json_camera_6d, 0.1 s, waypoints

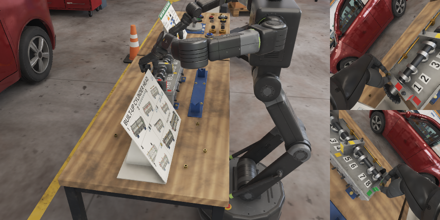R 62 -372 1781, 1 84 54, -99 10 -14, 1, tips 16 35 124, 16 58 125, 7 45 63, -10 43 56, -22 42 51. L -73 -166 1472, 1 84 55, 87 26 -42, 1, tips 19 -35 124, 16 -57 126, 7 -45 63, -10 -43 56, -22 -42 51. Base. Camera 860, -1 -84 -55
{"right": {"position": [0.062, -0.372, 1.781], "rotation": [0.169, 0.536, -0.827, -0.986, 0.099, -0.138], "gripper": 0.001, "thumb": [0.016, 0.035, 0.124], "index": [0.016, 0.058, 0.125], "middle": [0.007, 0.045, 0.063], "ring": [-0.010, 0.043, 0.056], "little": [-0.022, 0.042, 0.051]}, "left": {"position": [-0.073, -0.166, 1.472], "rotation": [0.500, -0.481, 0.721, 0.866, 0.265, -0.424], "gripper": 0.001, "thumb": [0.019, -0.035, 0.124], "index": [0.016, -0.057, 0.126], "middle": [0.007, -0.045, 0.063], "ring": [-0.010, -0.043, 0.056], "little": [-0.022, -0.042, 0.051]}, "base": [0.000, 0.000, 0.000]}

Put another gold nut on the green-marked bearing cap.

{"right": {"position": [0.062, -0.368, 1.783], "rotation": [-0.028, 0.546, -0.838, -0.999, 0.000, 0.033], "gripper": 0.000, "thumb": [0.017, 0.051, 0.119], "index": [0.019, 0.042, 0.118], "middle": [0.007, 0.045, 0.063], "ring": [-0.010, 0.042, 0.056], "little": [-0.021, 0.041, 0.051]}, "left": {"position": [-0.072, -0.164, 1.474], "rotation": [0.662, -0.418, 0.622, 0.749, 0.354, -0.560], "gripper": 0.000, "thumb": [0.019, -0.053, 0.117], "index": [0.019, -0.040, 0.119], "middle": [0.007, -0.045, 0.063], "ring": [-0.011, -0.043, 0.055], "little": [-0.021, -0.042, 0.051]}, "base": [0.001, -0.001, 0.000]}
